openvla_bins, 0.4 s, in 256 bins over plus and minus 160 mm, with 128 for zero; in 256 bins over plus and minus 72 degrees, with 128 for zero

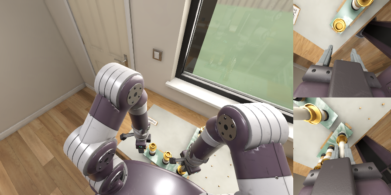R 202 366 631, 0 68 74, 24 71 -66, 18. L -26 267 670, -1 68 74, -6 73 -68, 60. Base. Camera 894, 0 -68 -74

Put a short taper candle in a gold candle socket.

128 129 128 128 128 128 95 128 128 128 128 128 128 162 128 128 128
